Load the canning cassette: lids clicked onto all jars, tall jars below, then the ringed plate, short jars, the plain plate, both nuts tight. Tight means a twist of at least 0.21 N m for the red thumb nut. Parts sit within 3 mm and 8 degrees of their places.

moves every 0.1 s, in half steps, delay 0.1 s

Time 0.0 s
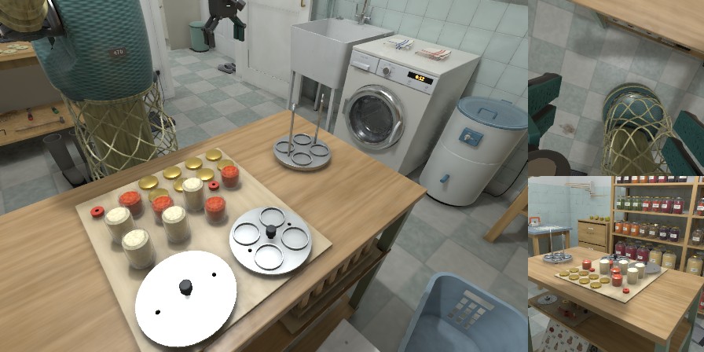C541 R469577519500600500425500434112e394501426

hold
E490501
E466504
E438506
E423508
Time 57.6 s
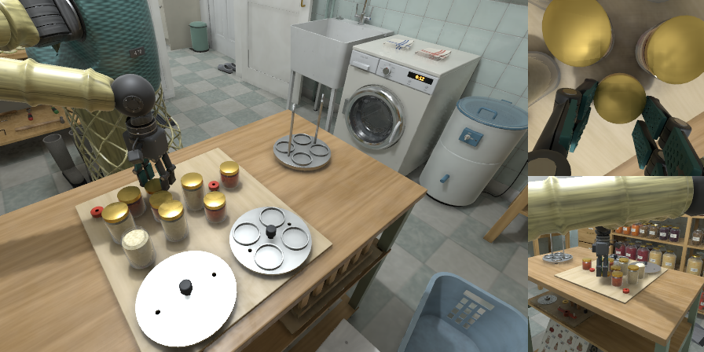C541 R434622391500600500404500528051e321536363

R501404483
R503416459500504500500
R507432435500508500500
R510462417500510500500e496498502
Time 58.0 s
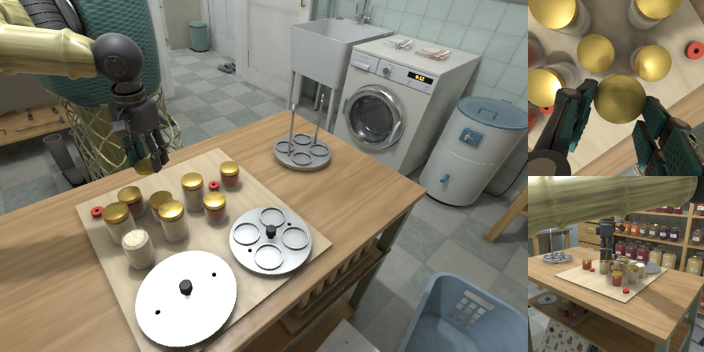C541 R435604382501600500405500531051e317531365

R512486405499510502500e501508498
R511502400499510502500
R511506400498510499500
R511508402498510499500
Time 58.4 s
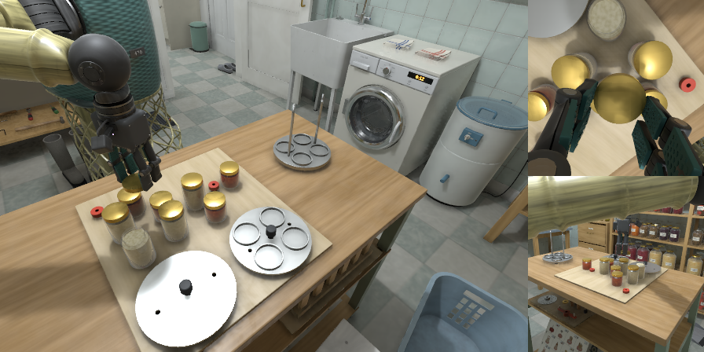C541 R437603361500600501408499538051e318532364

R510508407497510500500
R508506426497508500500
R506504450497506500500
R503502474
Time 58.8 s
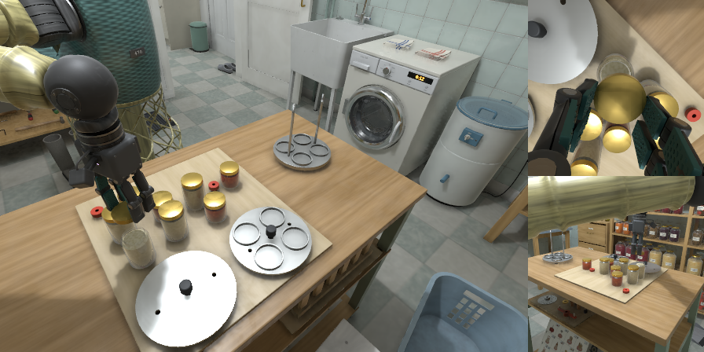C541 R439604344500600501410499544051e321533364

hold
hold
hold
R502520501
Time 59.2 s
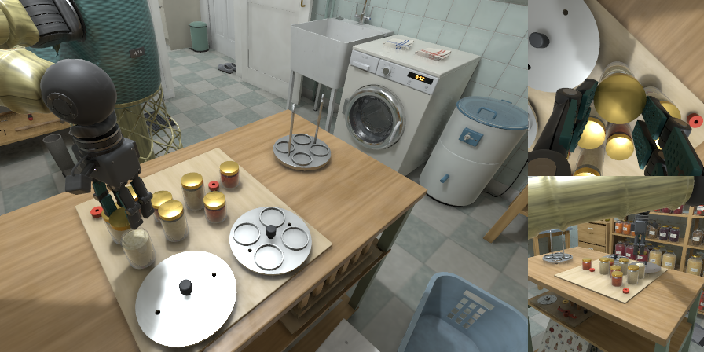C541 R439604343500600500410500544051e321533364

R503540503
R503552503
R503552503
R500540503
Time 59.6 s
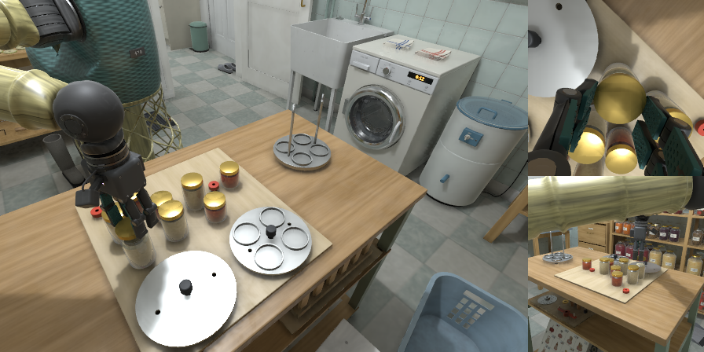C541 R439615343499600500410499544051e323535363

R500526503
R499518502
R499514502
R502514501501500498500
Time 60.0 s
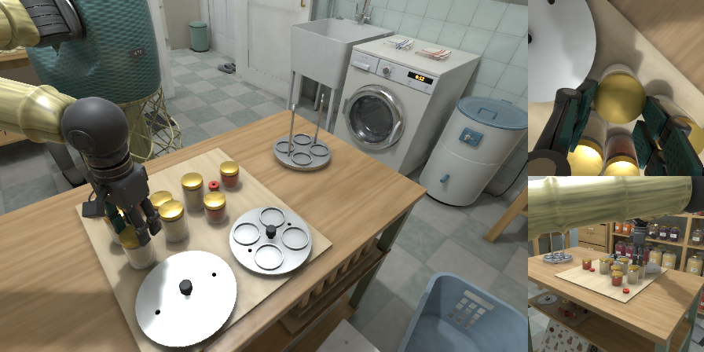C541 R439618344500600499410500544051e323536363

hold
R500506500
R500498500
hold
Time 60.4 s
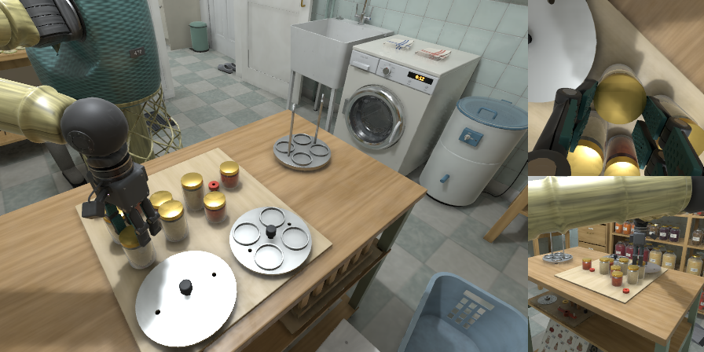C541 R439618344500600500410500544051e323536363

hold
R500498503500500500510
R500498503500500500509
hold
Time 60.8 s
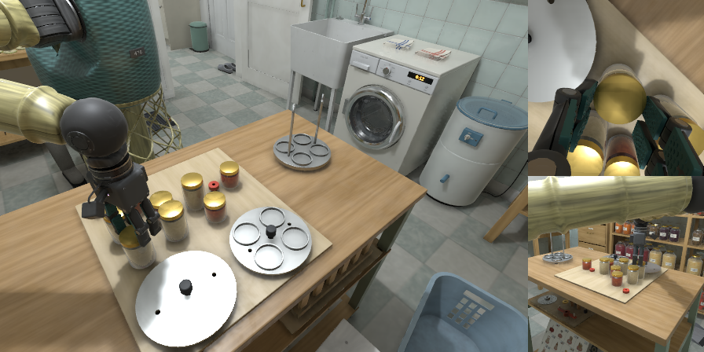C541 R439618344500600500410500544061e323536363

hold
R502488501
R505470504500498500500
R511454512497490500500
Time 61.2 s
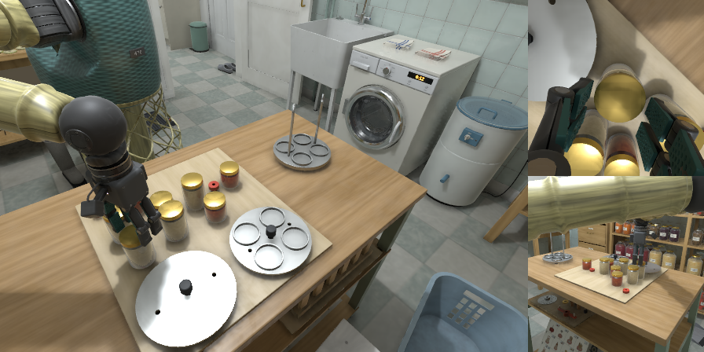C541 R439615344500600500410500544060e323535363

R518448523496480502500e514486502
R527454530495472503505
R530472533493468502500
R530486533493468502500
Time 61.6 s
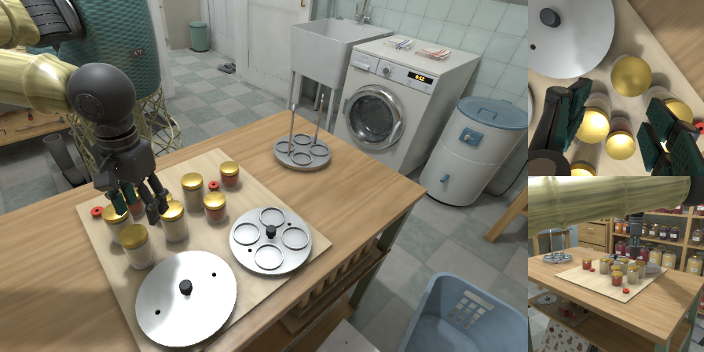C541 R445606349499600496403500526065e326532364

R530494533493468502500
R533504533493468502500
R531514531494468500500
R525524526496474499500
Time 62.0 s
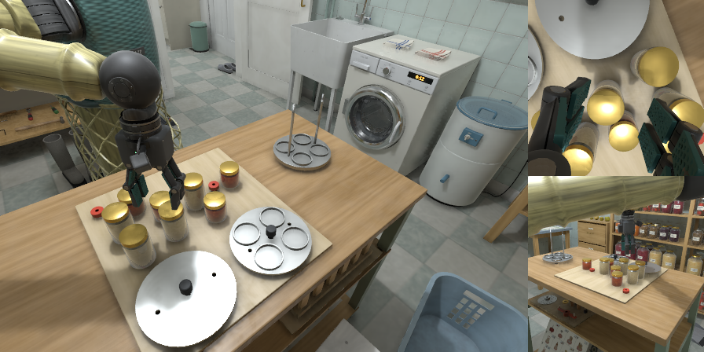C541 R451607356500600491400500501065e333530364

R514530517496484499500
R508526509
R502514504500498500500
hold
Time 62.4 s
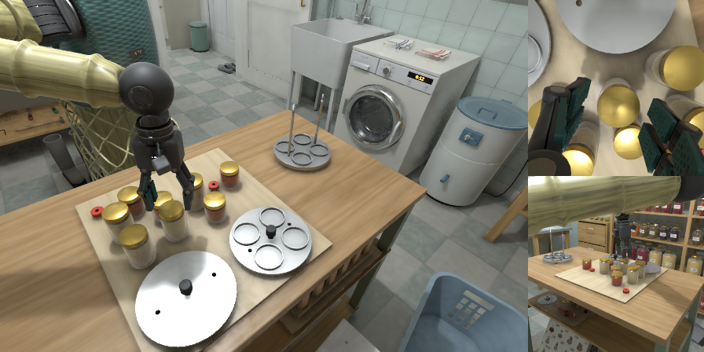C541 R453612358501599490400500494065e335531364

hold
hold
R496512505
R491526505
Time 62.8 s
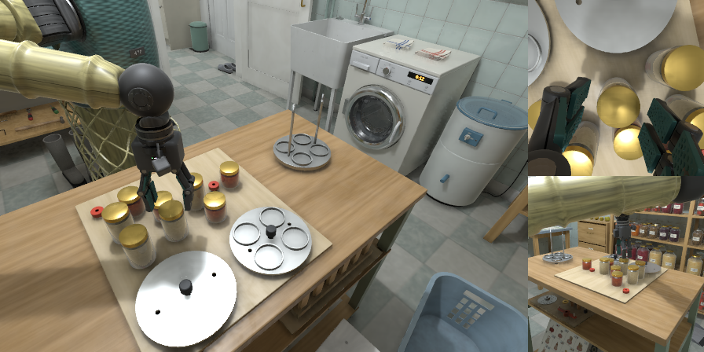C541 R453613359501599490400500494065e335532364

R493534502
R497534500
R502532501
R502526501
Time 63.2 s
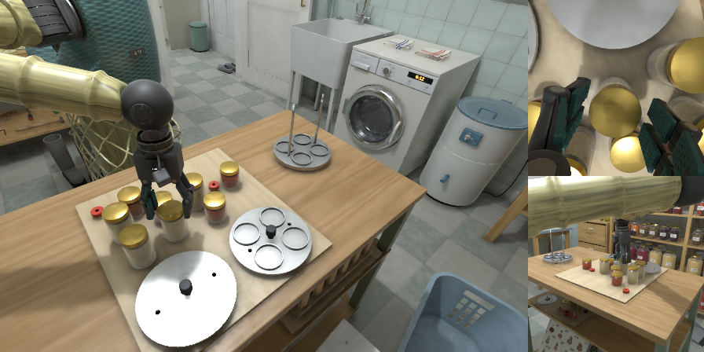C541 R452621359501599490400500494065e335534363

R499516502
hold
hold
hold
R502498501500500500481
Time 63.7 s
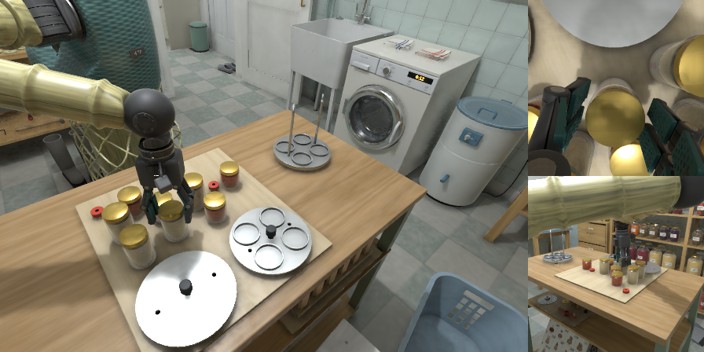C541 R452623359501599490400500494065e335535363

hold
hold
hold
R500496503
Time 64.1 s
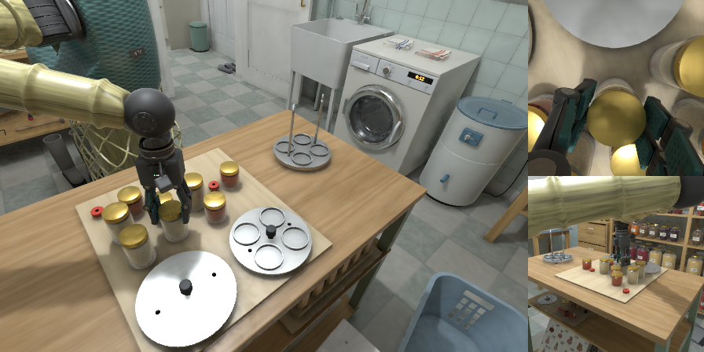C541 R452623359501599490400500494054e335535363

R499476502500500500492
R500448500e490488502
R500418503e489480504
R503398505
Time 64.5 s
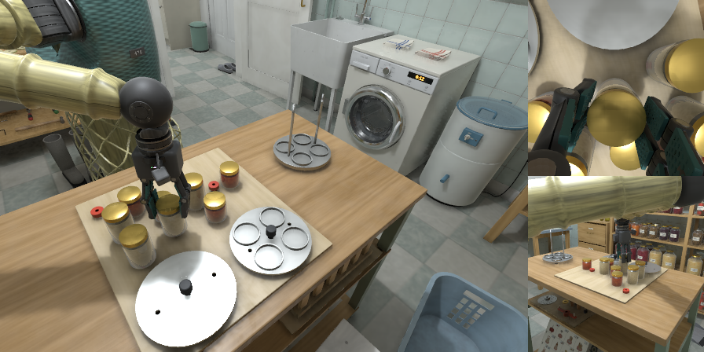C541 R452613359501599490400500494054e333532364

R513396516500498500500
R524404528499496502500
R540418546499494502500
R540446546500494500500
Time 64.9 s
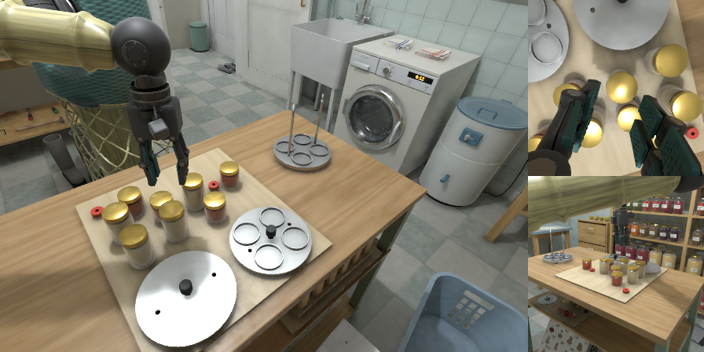C541 R457592364501599489400501491046e337523366

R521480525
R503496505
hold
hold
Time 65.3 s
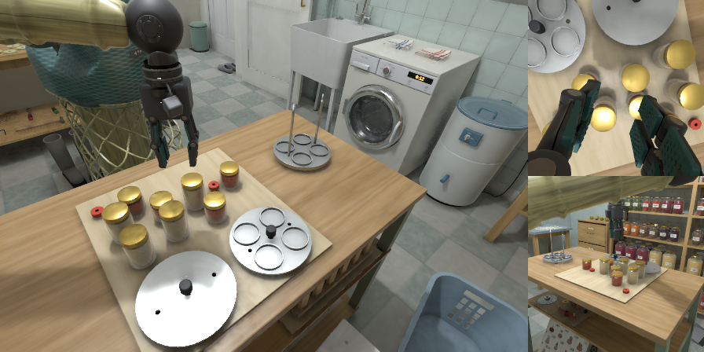C541 R459589367502599490401501490046e339522366

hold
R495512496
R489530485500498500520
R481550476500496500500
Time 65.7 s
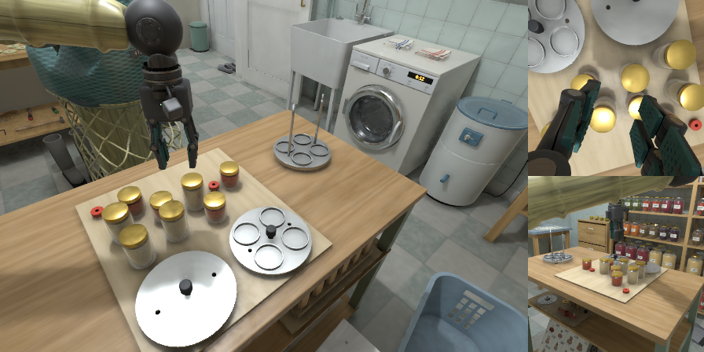C541 R458592366502599490401501489046e338523366

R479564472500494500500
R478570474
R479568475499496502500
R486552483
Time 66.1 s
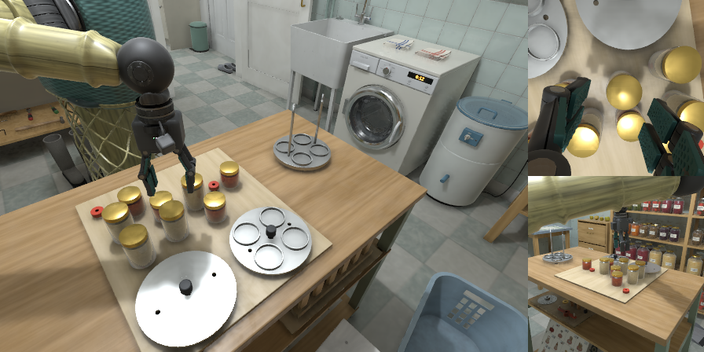C541 R454607360501599490401500486066e334529364

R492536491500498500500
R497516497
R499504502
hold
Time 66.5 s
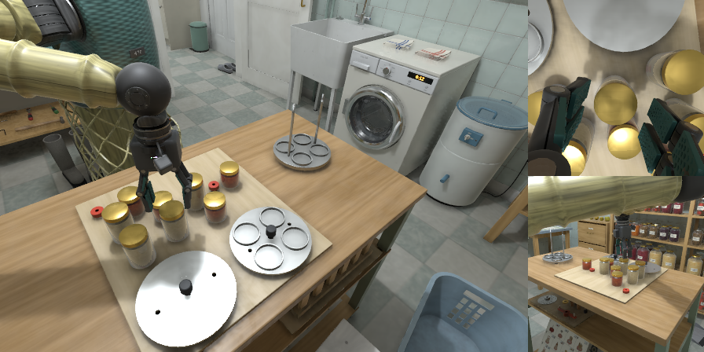C541 R452612359501599490401500485066e334531364

hold
R502514501
R500528503
R500534503
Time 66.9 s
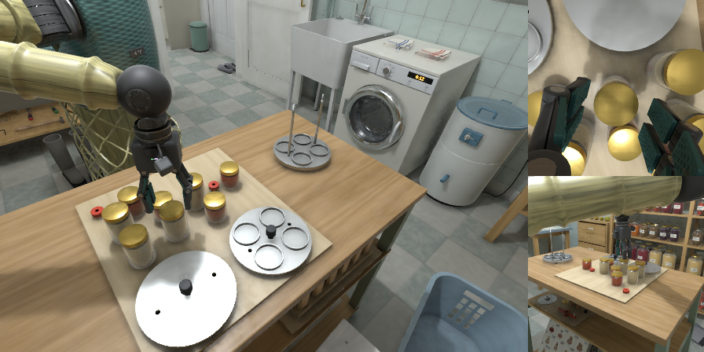C541 R452615359501599490401500485066e334532364

R502534501
R502532501
R499526502
R499514502
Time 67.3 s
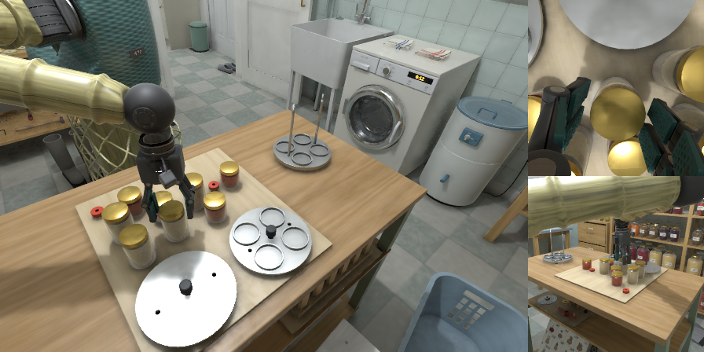C541 R453622359501599490401500485066e335534363

hold
hold
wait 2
R500500500500500500480
hold
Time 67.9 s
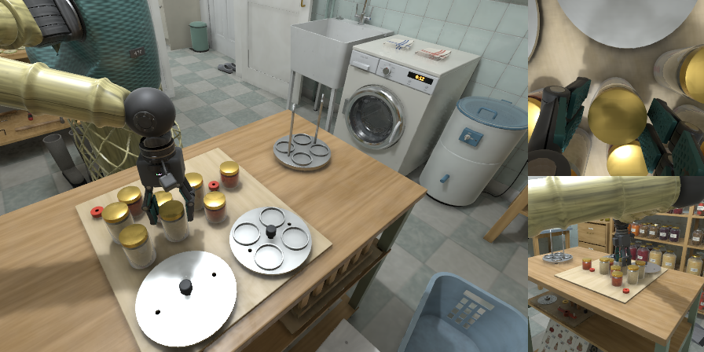C541 R452623359501599490401500485063e335534363

hold
hold
R502486501e496504499
R502460501
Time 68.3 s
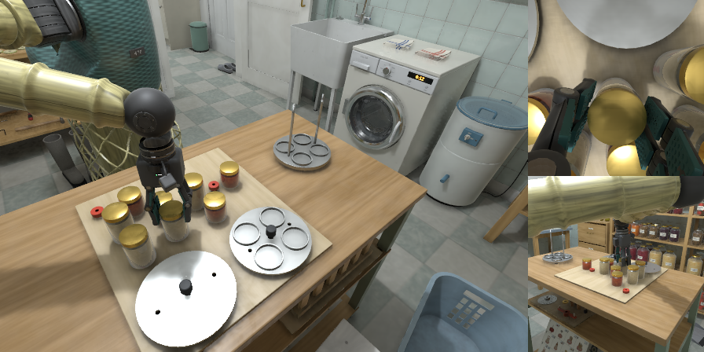C541 R453622359501599490401500485054e335535363

R502428504
R505398509
R516392521499498502500
R530400539499496502500
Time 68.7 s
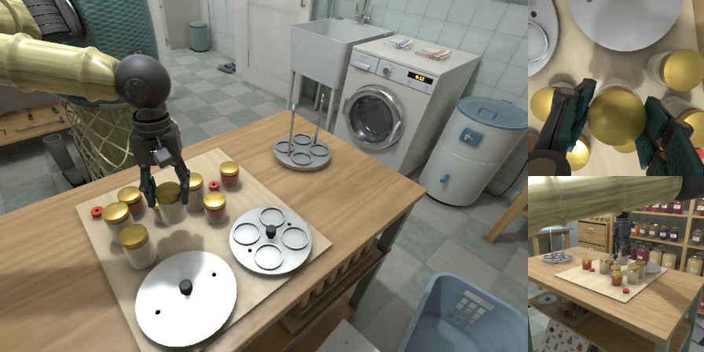C541 R454603361502599490401500484054e334528365

R546418554500494500500
R559436570500494500500
R567456582500492500500e571472515
R571468586500492500500e577478517
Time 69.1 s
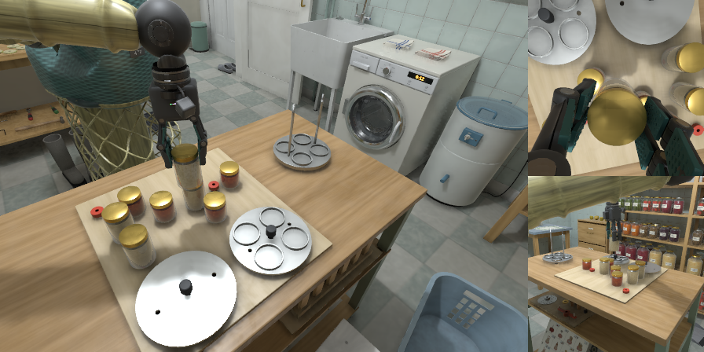C541 R466589375502599490402500479054e346520368

R571472586500492500500
R570472585500492500500
R571472586500492500500
R571474586498490499500
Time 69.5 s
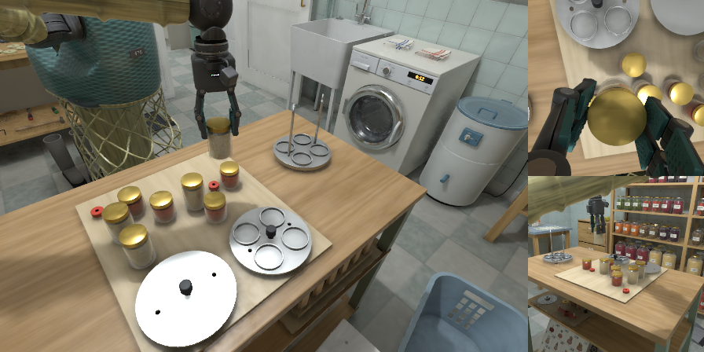C541 R482583393502599490404499474054e364514373

R571474586498490499500
R570472585501492498500
R570472585501492498500
R570474585500492500500
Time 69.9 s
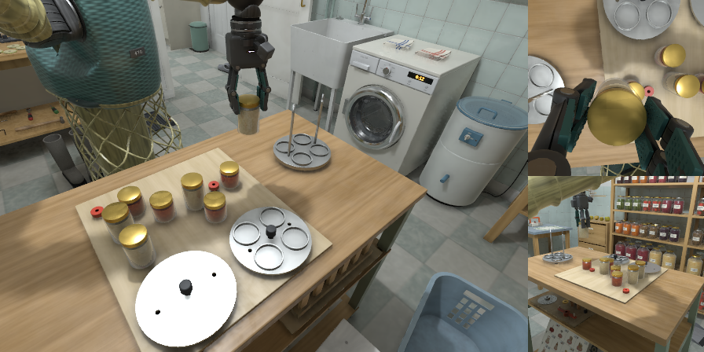C541 R497578411503599490406500467054e381509382

R571474586500492500500e579490546
R571472586501492498500
R570474585500492497500
R570472585498492499500
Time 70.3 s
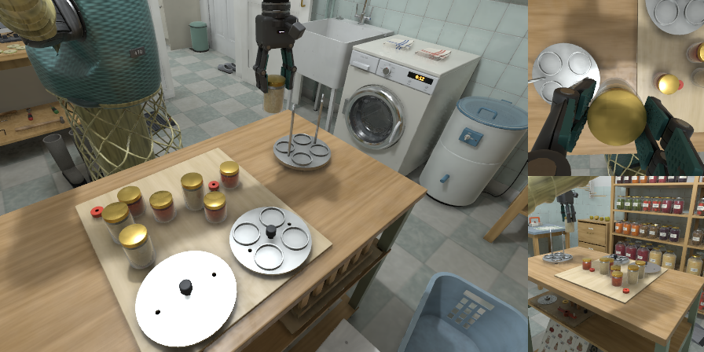C541 R513573430504599491408500462054e399507393

R570472585498492499500
R571472586500490500500
R570478585500490500500
R571488583500492497500
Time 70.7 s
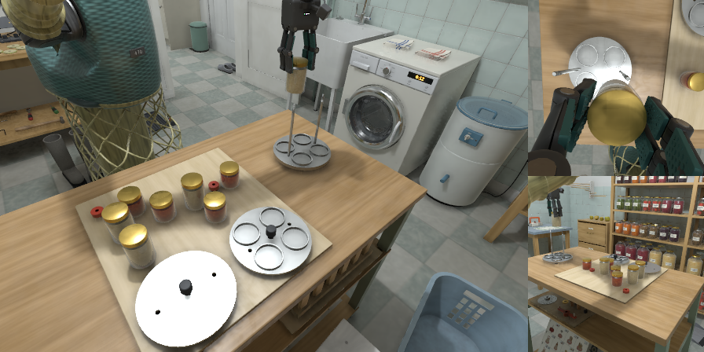C541 R529567448503600491411499455054e416505408

R560504571500494497500
R538522548
R519526521500498497500
R505514504501498498500
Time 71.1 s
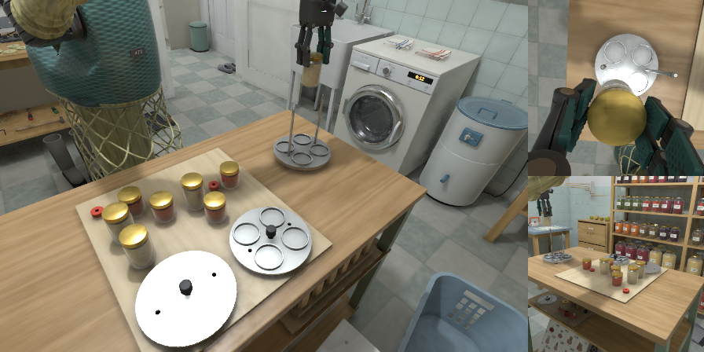C541 R538571459505599490412500453054e425508417

hold
hold
hold
R500518500
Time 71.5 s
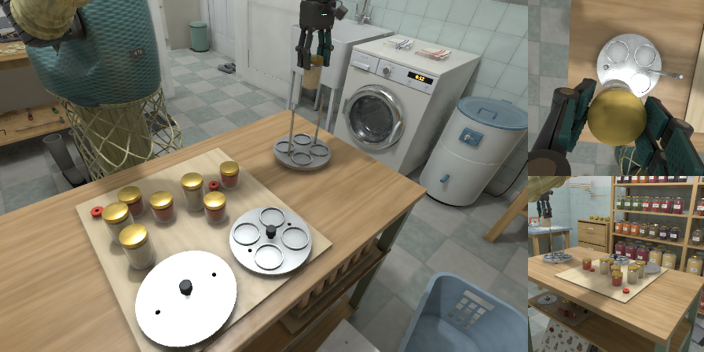C541 R538571460505599491412500452054e425508417

R503540500
R503566500
R502584501
R500592500
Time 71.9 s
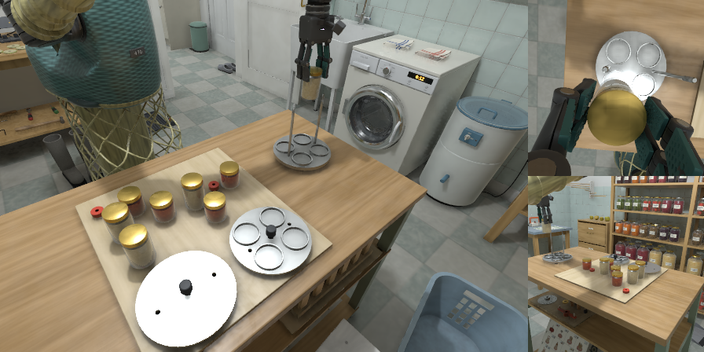C541 R539585460505599491412500452054e427515415

R498594499
R500592500
R500588500
R499568502
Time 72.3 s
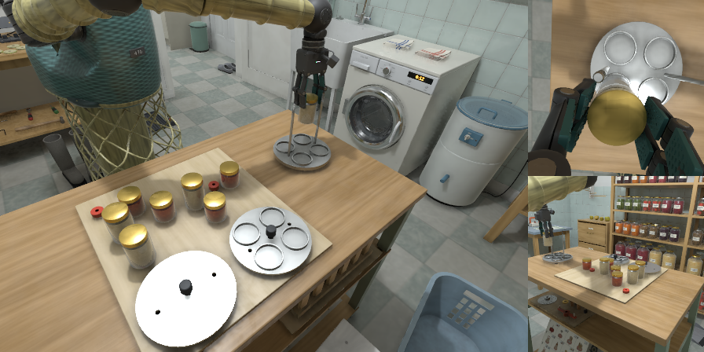C541 R539606459505599491412500452054e430524414

R499544502
R499520502
hold
hold
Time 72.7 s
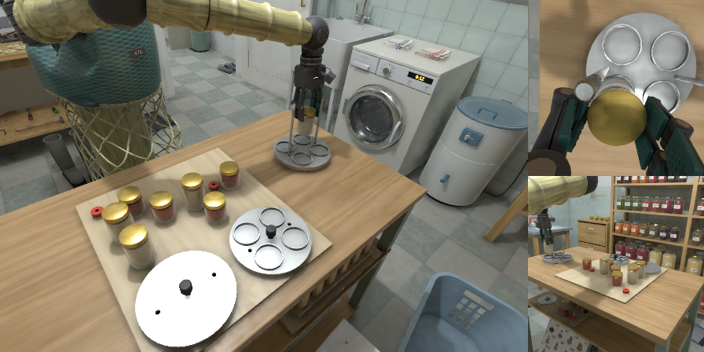C541 R539612459505599491412500452054e430528413

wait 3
R498496499
hold
hold
R499498502
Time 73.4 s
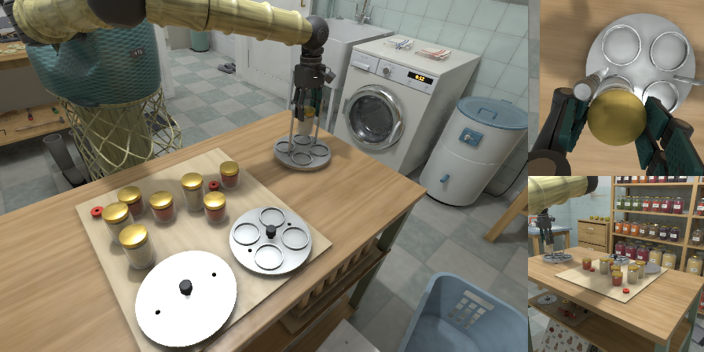C541 R538612459505599491412500452054e430527413

hold
R500500500
R500510500
R499524502
R499528502
R499526502
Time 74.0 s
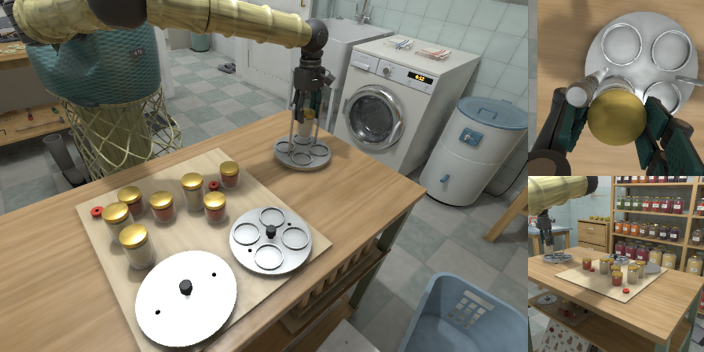C541 R538616459505599491412500452054e431530413

R497520500
R499516502
R501510498498500499500
hold
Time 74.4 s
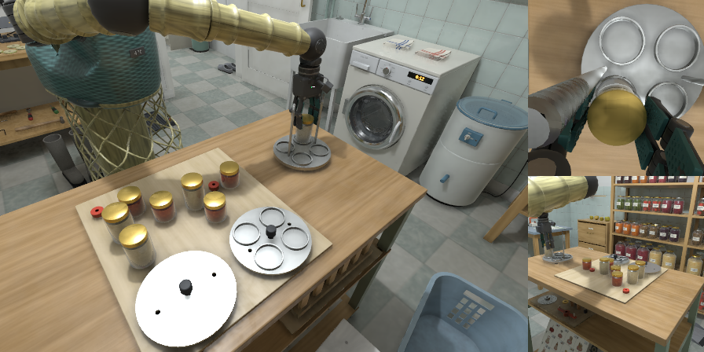C541 R538620459504599491412500452054e431531413

hold
R500498500500500500500
hold
hold
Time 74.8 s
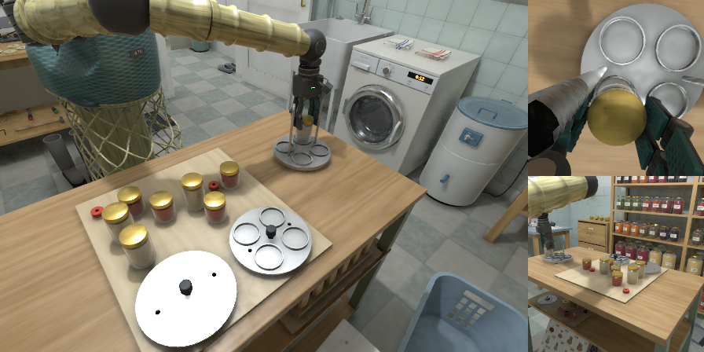C541 R538620459504599491412500452054e431531413

hold
R500500500500500500510
R500500500500500500508
hold
hold
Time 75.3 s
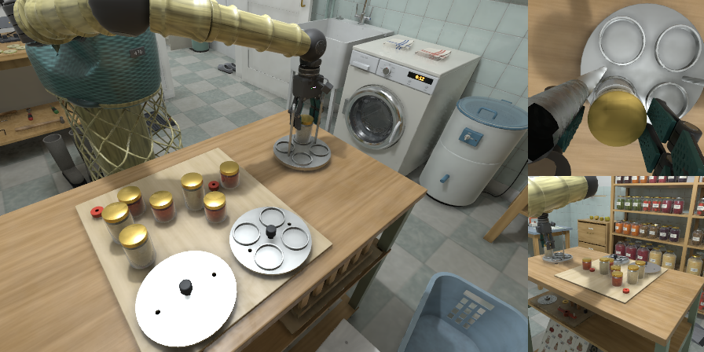C541 R538620459504599491412500452062e431531413

R502492501
R500470500
R500442500
R500414500
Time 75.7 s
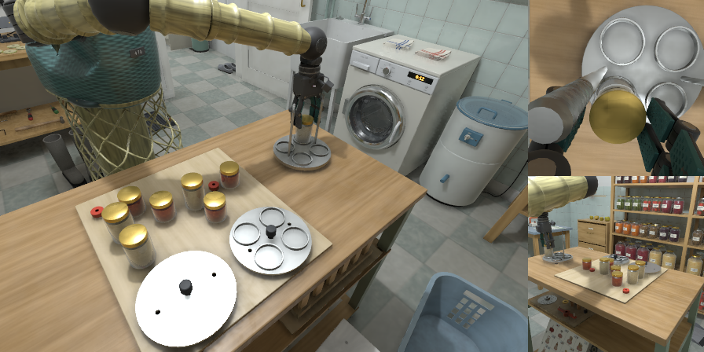C541 R538616459505599491412500452062e430528413

R499398502
R499392502
R494394495
R480400480
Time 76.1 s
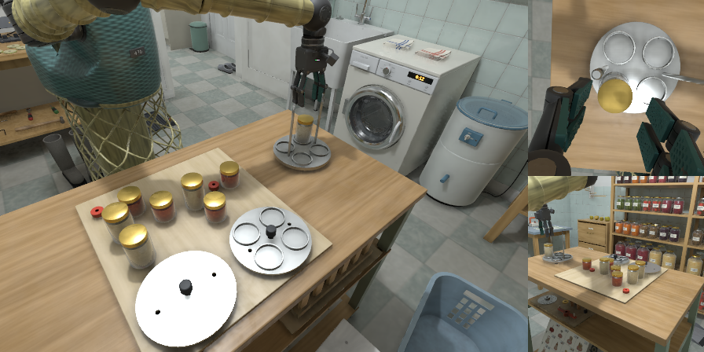C541 R538594459505599491412500452062e427517414

R461420462500500500504
R441456443502500501500
R427492428503500503500
R422516424503500503500
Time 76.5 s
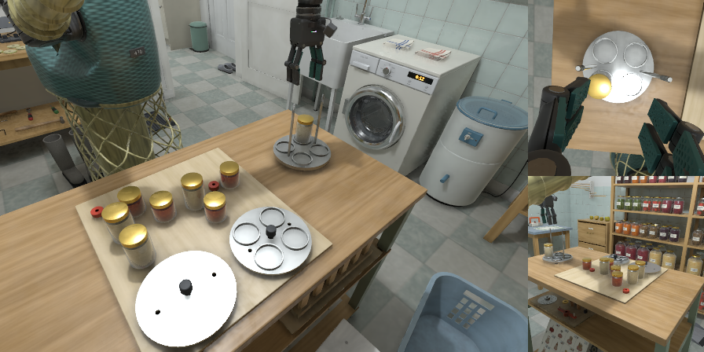C541 R528580450505600491412500452066e414511403

R424526426503500503500
R424528429503500503500
R424528429503500503500
R424528426503500503500
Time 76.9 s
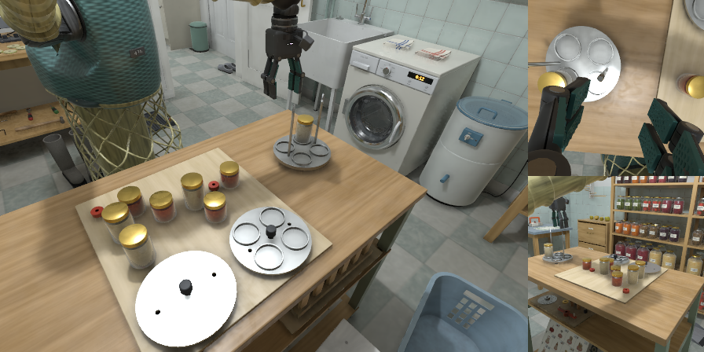C541 R512585434504600494412500452066e397513389

R424528426503500503500
R424528429502500504500
R424528429502500504500
R425528427503500503500
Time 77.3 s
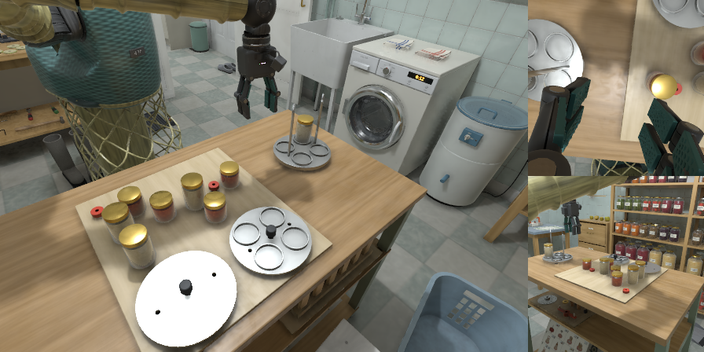C541 R495591418503600495412500452066e379517378

R425526427503500503500
R424526429503500503500
R426526430
R426528430503500503500
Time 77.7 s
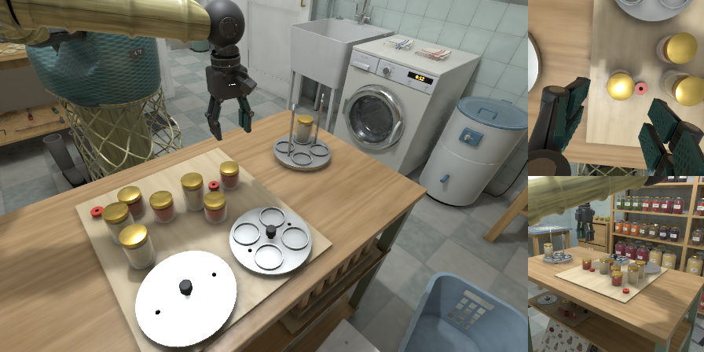C541 R478597402502600498412500452066e360522370

R429532430
R430542434e424536478
R443546444500500503500
R463546464
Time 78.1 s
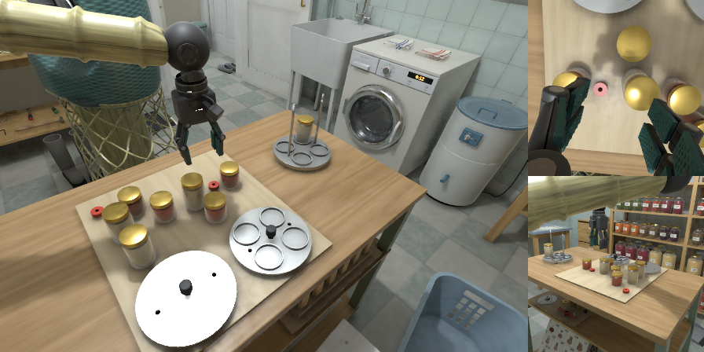C541 R462605387501600499412500452066e344529365

R483536483
R494520498
hold
hold
